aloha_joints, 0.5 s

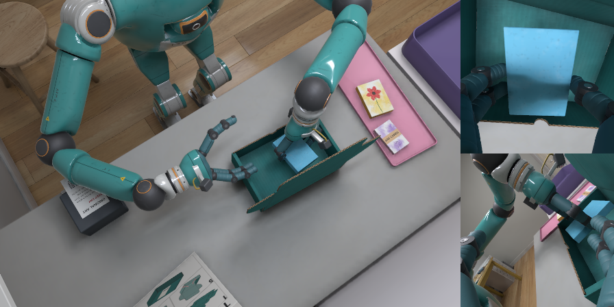R joints 60 61 -17 99 -37 54 -112, 536 -106 1005, 8 100 1, 70 -5 -71, 118, tips 0 -68 145, 12 67 146, -12 67 147. L joints 112 42 -59 82 -97 95 -23, 591 28 909, 14 -11 -98, 5 -99 12, 65, tips 0 43 145, 12 -39 146, -12 -39 146. Torso joints 366. Base. Camera 772 -307 1948, -24 17 -96, 56 83 1
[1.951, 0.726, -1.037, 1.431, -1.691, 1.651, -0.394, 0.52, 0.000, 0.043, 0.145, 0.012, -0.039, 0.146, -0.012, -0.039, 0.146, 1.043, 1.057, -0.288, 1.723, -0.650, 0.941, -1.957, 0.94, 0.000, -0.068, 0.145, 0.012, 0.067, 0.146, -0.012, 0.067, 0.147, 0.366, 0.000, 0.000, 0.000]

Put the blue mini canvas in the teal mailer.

[1.776, 0.860, -0.759, 1.465, -1.394, 1.488, -0.317, 0.40, 0.000, 0.031, 0.144, 0.012, -0.029, 0.145, -0.012, -0.029, 0.145, 1.043, 1.057, -0.288, 1.723, -0.650, 0.941, -1.956, 0.94, 0.000, -0.069, 0.146, 0.012, 0.067, 0.146, -0.012, 0.067, 0.146, 0.366, 0.000, 0.000, 0.000]
